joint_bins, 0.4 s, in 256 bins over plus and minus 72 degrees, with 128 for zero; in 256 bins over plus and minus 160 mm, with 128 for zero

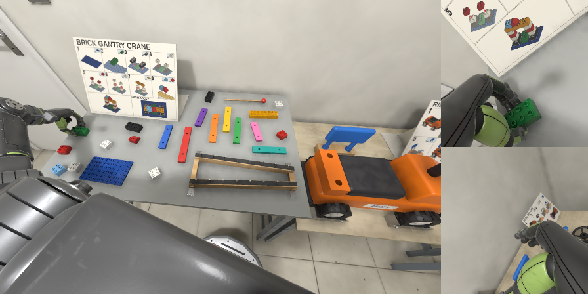R joints 94 66 -41 132 64 -102 130, 435 -268 1278, 73 48 -49, 53 -85 -5, 96, tips 15 -12 123, 21 106 124, 4 106 125, -13 107 122, -28 104 102. L joints -5 57 48 51 64 -68 -44, 292 764 821, 0 0 -100, -96 -28 0, 26, tips 15 -27 124, 23 -68 125, 6 -68 125, -10 -40 64, -21 -39 58. Torso joints 403. Base. Head 23 54. Camera 87 30 1362, 54 22 -81, 39 -92 0

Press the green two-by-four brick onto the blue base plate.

128 128 128 128 128 128 128 255 128 128 128 128 128 128 128 128 128 128 128 128 128 128 128 122 127 132 138 126 126 138 29 128 127 128 128 129 128 128 129 128 128 128 124 128 128 125 128 128 128 128 128 128
